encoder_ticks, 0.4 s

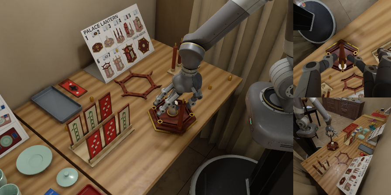R joints -6 7 -6 137 -8 41 -34, 417 3 170, 2 1 -100, 94 35 2, 29, tips 0 -27 176, 30 109 169, 0 26 178, -30 107 169. Torso joints 757. Base. Camera 457 806 969, 10 -71 -69, -99 -16 2
1982,2131,1979,3603,1958,2510,1666,29,0,-27,176,30,109,169,0,26,178,-30,107,169,757,0,0,2048

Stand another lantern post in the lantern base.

1981,2110,1978,3597,1945,2541,1663,32,0,-29,176,30,124,158,0,26,178,-30,125,157,757,0,0,2048
